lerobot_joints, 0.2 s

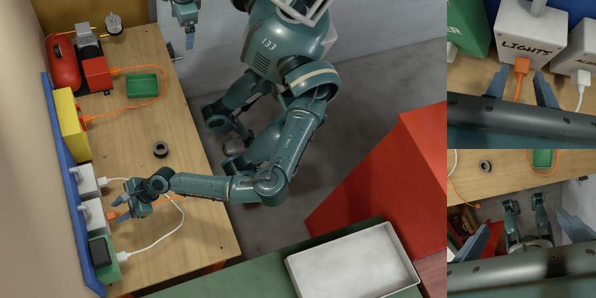R joints 140 19 -99 90 -42 98 -109, 351 -34 1180, 0 0 -100, 0 -100 0, 110. L joints 90 48 -111 83 -126 37 57, 659 303 842, 70 -1 -72, -3 -100 -1, 41. Torso joints 327. Base. Camera 612 732 2099, -24 -38 -90, -93 35 10
{"right_j1.pos": 140.3, "right_j2.pos": 18.6, "right_j3.pos": -98.9, "right_j4.pos": 90.4, "right_j5.pos": -42.5, "right_j6.pos": 98.0, "right_j7.pos": -108.5, "right_grip.pos": 100, "left_j1.pos": 90.0, "left_j2.pos": 48.3, "left_j3.pos": -110.6, "left_j4.pos": 83.1, "left_j5.pos": -126.4, "left_j6.pos": 37.2, "left_j7.pos": 57.5, "left_grip.pos": 38, "t1.pos": 327.5, "forward.pos": 0.0, "left.pos": 0.0, "turn_left.pos": 0.0}

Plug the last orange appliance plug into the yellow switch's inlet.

{"right_j1.pos": 140.3, "right_j2.pos": 18.6, "right_j3.pos": -98.9, "right_j4.pos": 90.4, "right_j5.pos": -42.5, "right_j6.pos": 98.0, "right_j7.pos": -108.5, "right_grip.pos": 100, "left_j1.pos": 93.3, "left_j2.pos": 53.0, "left_j3.pos": -110.8, "left_j4.pos": 89.6, "left_j5.pos": -121.8, "left_j6.pos": 38.5, "left_j7.pos": 51.0, "left_grip.pos": 38, "t1.pos": 327.5, "forward.pos": 0.1, "left.pos": 0.0, "turn_left.pos": 0.0}
